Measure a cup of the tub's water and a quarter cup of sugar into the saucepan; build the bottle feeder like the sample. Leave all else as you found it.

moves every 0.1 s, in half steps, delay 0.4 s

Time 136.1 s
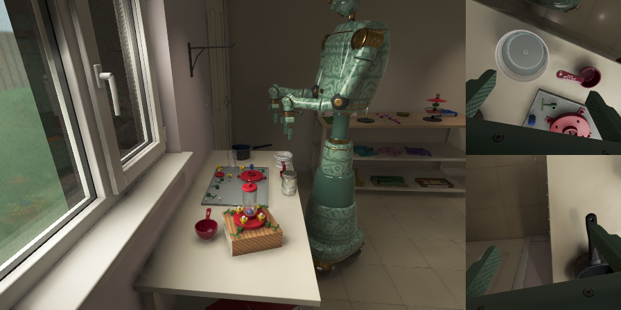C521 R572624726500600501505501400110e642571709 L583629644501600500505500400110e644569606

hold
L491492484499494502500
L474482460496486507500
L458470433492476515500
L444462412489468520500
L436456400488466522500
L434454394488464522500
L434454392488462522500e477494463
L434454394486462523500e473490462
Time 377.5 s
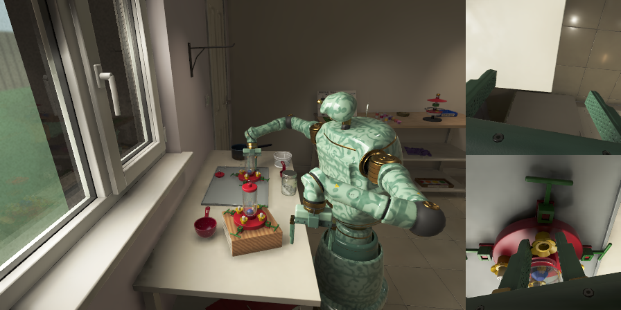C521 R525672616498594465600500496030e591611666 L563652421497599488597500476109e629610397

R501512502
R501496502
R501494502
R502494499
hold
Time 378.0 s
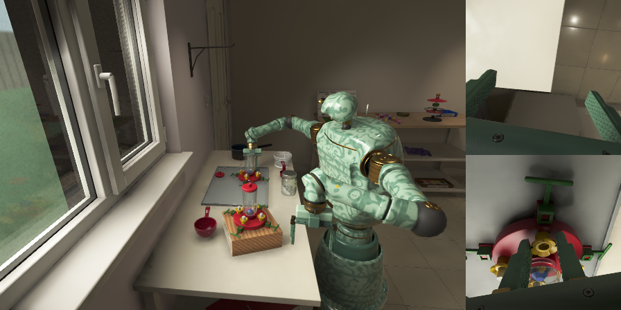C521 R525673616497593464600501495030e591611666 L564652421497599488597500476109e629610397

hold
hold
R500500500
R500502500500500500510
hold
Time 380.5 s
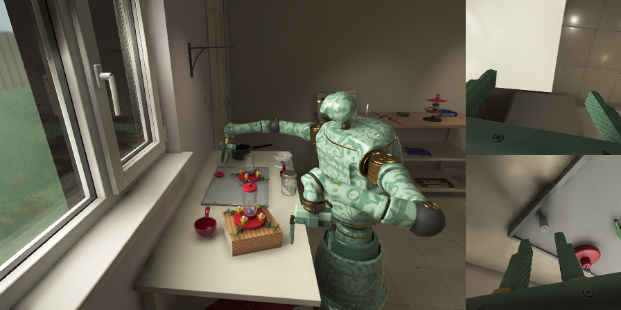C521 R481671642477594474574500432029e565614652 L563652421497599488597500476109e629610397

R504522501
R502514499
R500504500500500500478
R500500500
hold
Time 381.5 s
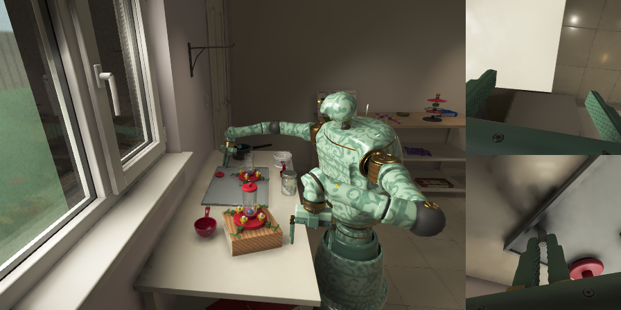C521 R482677641477594475574500432010e566616652 L563652421497599488597500476109e629610397

R551432459500470500500
R576446447500458500500
R593462440498448501500
R601480440498444499500
R604490443499442498500
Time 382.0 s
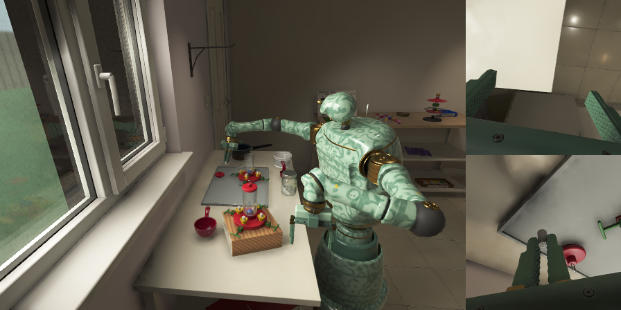C521 R484668639478594474577500436010e568612654 L563652421497599488597500476109e629610397

R605502445499444498500
R600512451499448498500
R579524463499460498500
R554534472499474498500
R529526484
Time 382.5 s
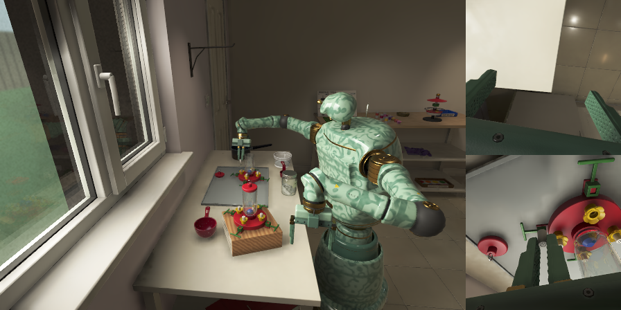C521 R510659623492594467598501482010e582610663 L563652421497599488597500476109e629610397

R509508495499496498500
hold
hold
R501506502
R501512502
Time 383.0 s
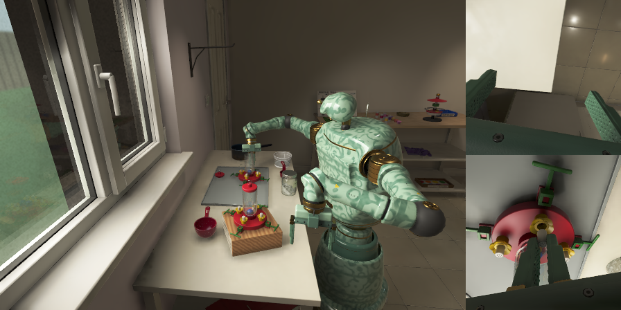C521 R525665615502594466600500507010e589611666 L563652421497599488597500476109e629610397

R501516502
R501516502
R502518499
R500522500
R501522502
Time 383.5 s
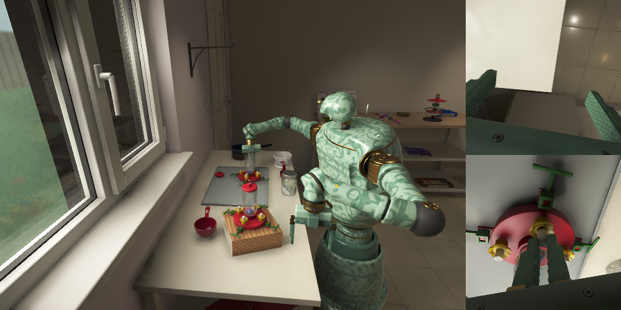C521 R525667615503594466600500508010e588611666 L563652421497599488597500476109e629610397

R501526502
hold
R501524502
R501510502
R501496502
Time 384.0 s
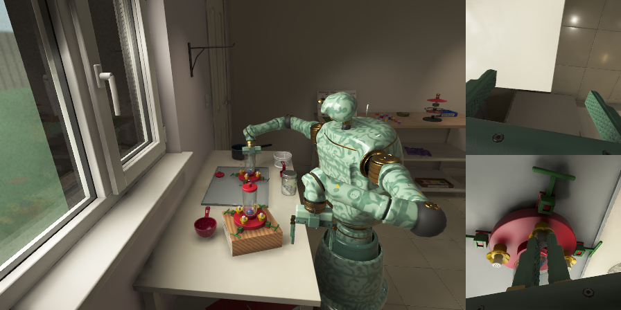C521 R525669615502594465600501508010e588611666 L564652421497599488597500476109e629610397

R501494502
R500492500
hold
hold
hold
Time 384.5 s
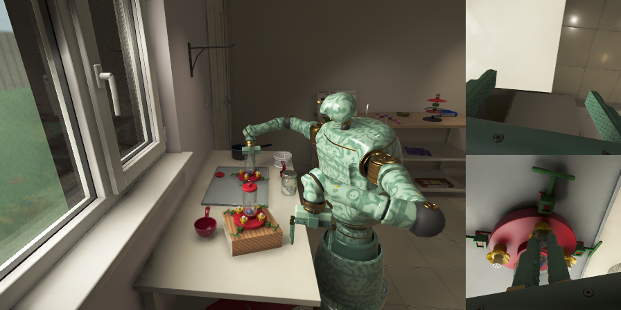C521 R525669615503594466600500508010e588611666 L563652421497599488597500476109e629610397

R502502499
R502504499500500500514
hold
hold
hold
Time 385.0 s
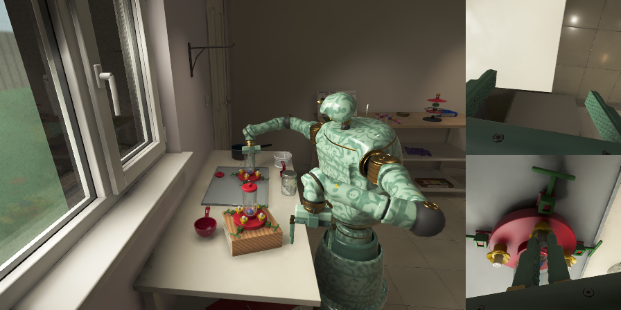C521 R525668615503594466600500508010e588611666 L563652421497599488597500476109e629610397

R499496502
R482478511502500501500
R462462519507500502500
R426470517515502500500e435492471
R395486509521502500540e407492450
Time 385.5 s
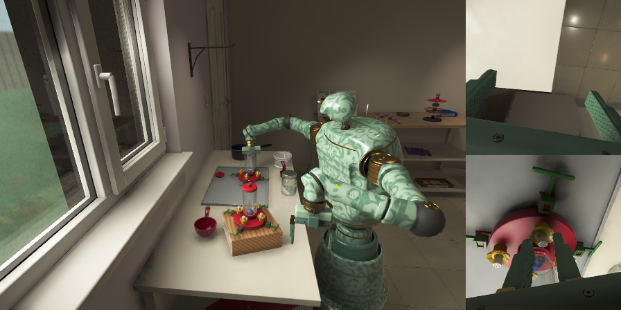C521 R525669615503594466600500508024e588611666 L563652421497599488597500476109e629610397

R375498500523502502540e388494430
R374508495526502503533e388498415
R373514491526502505500e390500400
R378520487524502505500e401502387
R398532484522502504500
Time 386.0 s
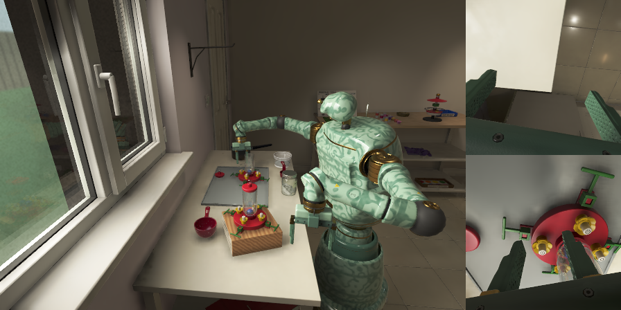C521 R507663619502597477600499507061e576610659 L563652421497599488597500476109e629610397

R422538483518502503500
R457526489
R487510498505500503500
hold
hold
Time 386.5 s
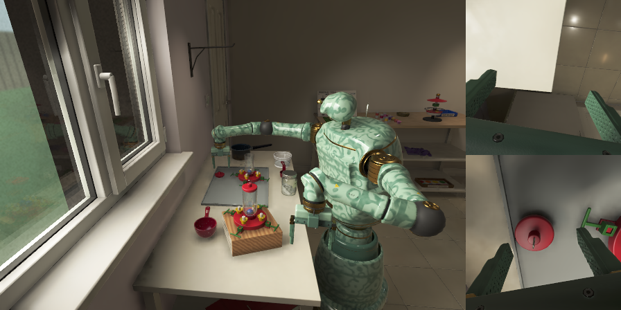C521 R476668615501600497600499505079e549610632 L563652421497599488597500476109e629610397

R508516498
R513534494
R510536497
R504528501
R502518499
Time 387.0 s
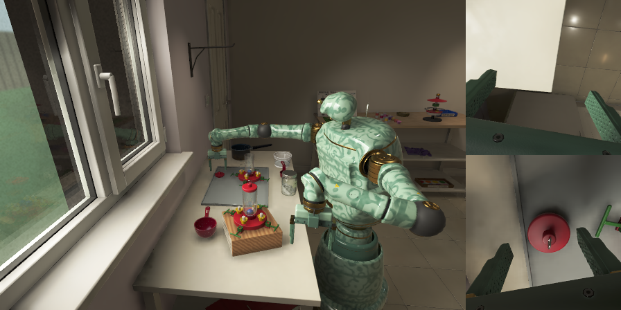C521 R473671615500600500600500505079e545612624 L563652421497599488597500476109e629610397

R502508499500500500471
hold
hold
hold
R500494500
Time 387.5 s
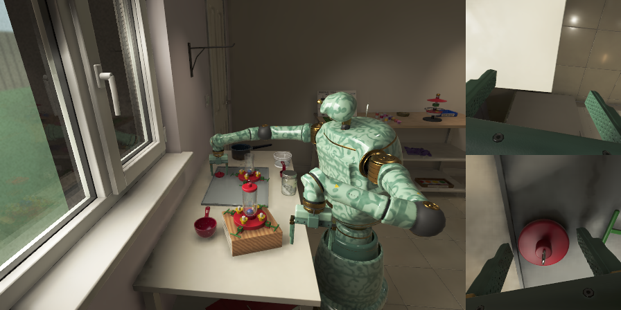C521 R474679614500600500600500505079e546616625 L563652421497599488597500476109e629610397

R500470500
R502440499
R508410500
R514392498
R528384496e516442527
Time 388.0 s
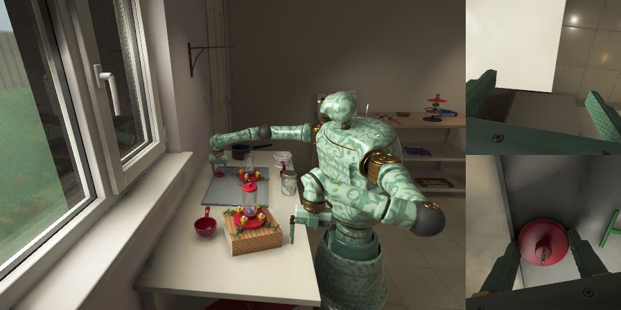C521 R474678614500600500600500505058e546616625 L563652421497599488597500476109e629610397

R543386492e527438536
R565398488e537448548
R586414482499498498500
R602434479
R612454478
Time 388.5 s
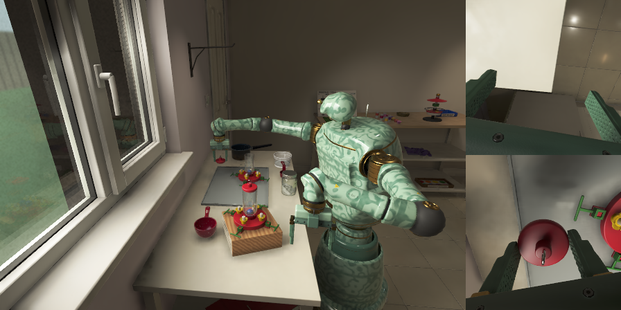C521 R478652613499600500600501505058e548605630 L563652421497599488597500476109e629610397

R618474477
R616494475
R592518480
R561534487
R531526493
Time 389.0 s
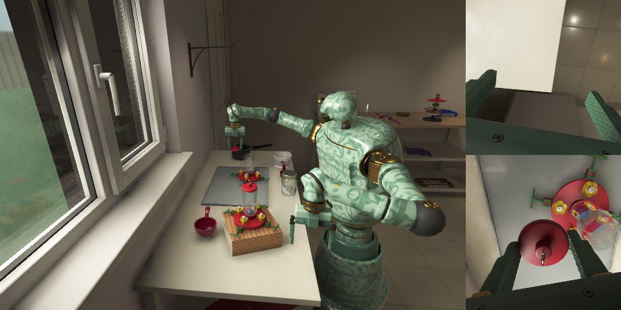C521 R503634608498600500600502506058e561595646 L563652421497599488597500476109e629610397

hold
hold
hold
R501510502
R501518502
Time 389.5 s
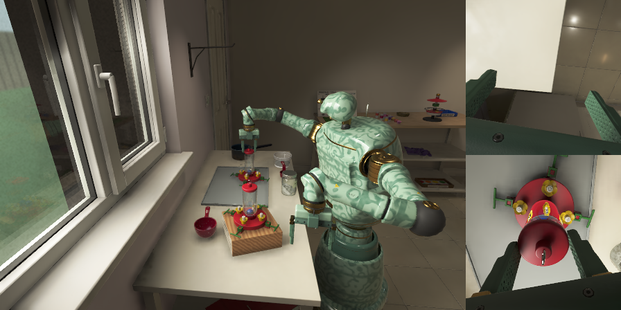C521 R520638604499600500600501506058e570597655 L563652421497599488597500476109e629610397

R501518502
R502516499
R502520499
R500522500
R500526500
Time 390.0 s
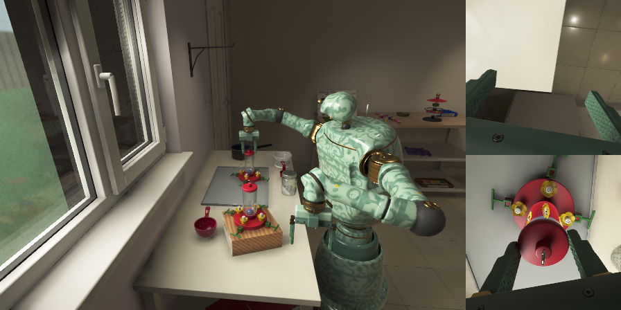C521 R520640604500600500600500505058e570598655 L563652421497599488597500476109e629610397

R500530500
R500532500
R500528500
R501514502
R501498502
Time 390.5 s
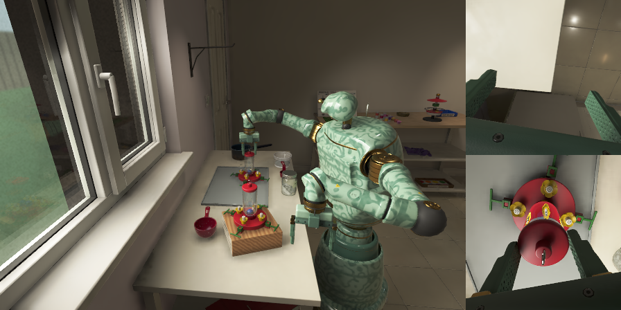C521 R520642604499600500600501506058e570599655 L563652421497599488597500475109e629610397

R502496499
R502494499
hold
hold
hold
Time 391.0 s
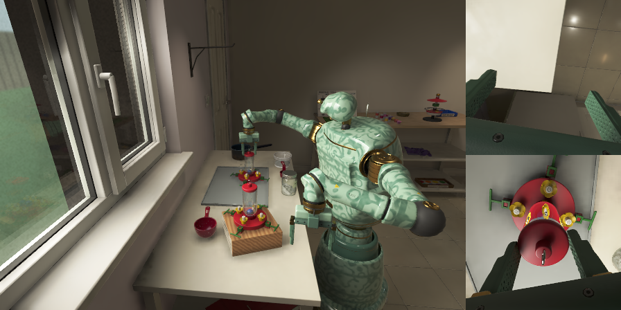C521 R520642604500600500600500506058e570599655 L563652421497599488597500476109e629610397

R500500500
R500502500500500500516
R502502499
hold
hold
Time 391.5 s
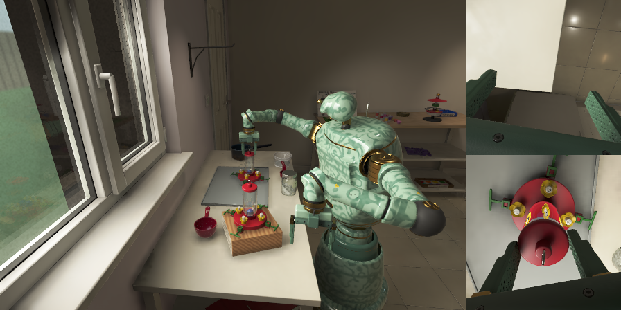C521 R520642604500600500600500506058e571599655 L563652421497599488597500476109e629610397

R501494502
R501466502
R502436501
R511420509
R515420516
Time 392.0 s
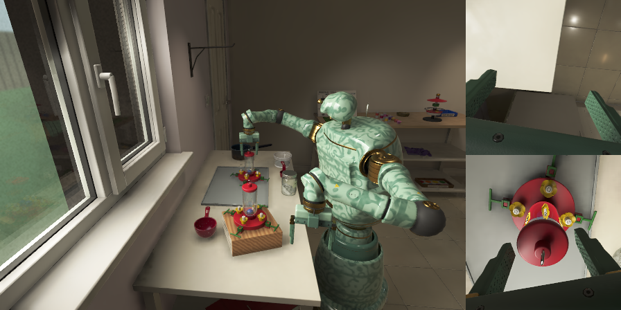C521 R520642604500600500600500506074e570599655 L563652421497599488597500476109e629610397

R512448513
hold
R501500502
hold
hold
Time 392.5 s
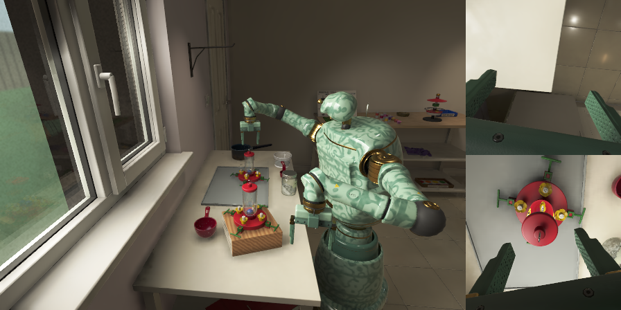C521 R522625606499600499600501505074e572593655 L563652421497599488597500476109e629610397

hold
hold
hold
hold
hold
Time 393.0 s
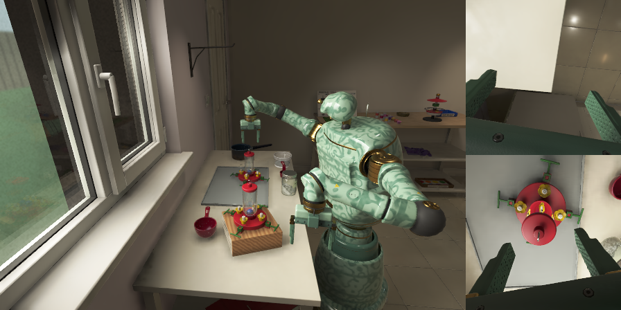C521 R522625607500600500600500505074e572593655 L563652421497599488597500476109e629610397

hold
hold
hold
hold
hold
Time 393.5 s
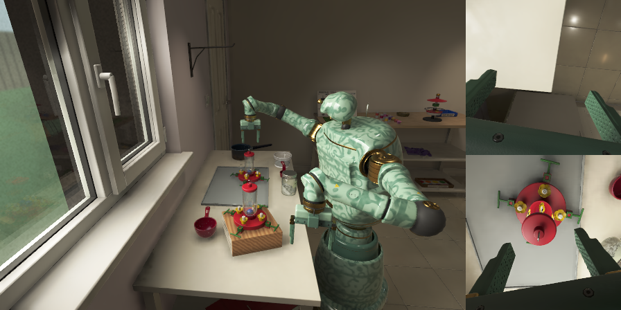C521 R522625607500600500600500505074e572593655 L563652421497599488597500476109e629610397

hold
hold
hold
hold
hold
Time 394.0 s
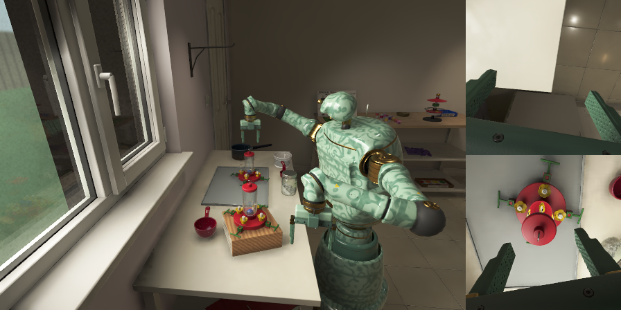C521 R522625607500600500600500505074e572593655 L563652421497599488597500476109e629610397

done
